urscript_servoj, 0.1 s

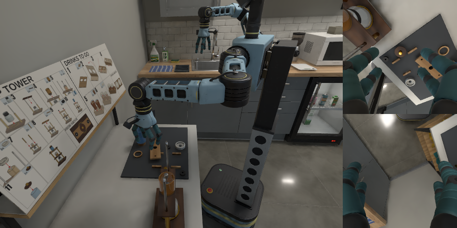R joints 149 43 -121 113 -48 88 147, 379 -160 478, 0 0 -100, 0 100 0, 112, tips 19 -66 131, 19 66 131, -19 66 131, -19 -66 131. L joints 93 115 -96 101 -93 88 -22, 263 606 267, -2 2 -100, 99 -14 -2, 61, tips 19 39 131, 19 -39 131, -19 -38 131, -19 38 131. Torso joints 784. Base. Camera -142 1022 719, 49 -71 -50, -84 -54 -3
servoj([2.5973, 0.7571, -2.1165, 1.9743, -0.8437, 1.5412, 2.5710]) # right
rq_move(0) # right
set_thumb([0.019, -0.066, 0.131]) # right
set_index([0.019, 0.066, 0.131]) # right
set_middle([-0.019, 0.066, 0.131]) # right
set_ring([-0.019, -0.066, 0.131]) # right
servoj([1.6174, 2.0147, -1.6689, 1.7557, -1.6255, 1.5307, -0.3921]) # left
rq_move(115) # left
set_thumb([0.019, 0.039, 0.131]) # left
set_index([0.019, -0.039, 0.131]) # left
set_middle([-0.019, -0.038, 0.131]) # left
set_ring([-0.019, 0.038, 0.131]) # left
set_torso([0.784])
set_base([0.000, 0.000, 0.0000])

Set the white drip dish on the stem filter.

servoj([2.5980, 0.7539, -2.1142, 1.9687, -0.8402, 1.5451, 2.5696]) # right
servoj([1.5811, 2.0320, -1.7726, 1.9493, -1.6616, 1.4033, -0.2097]) # left
set_thumb([0.019, 0.038, 0.131]) # left
set_torso([0.782])
set_base([0.000, 0.000, -0.0005])
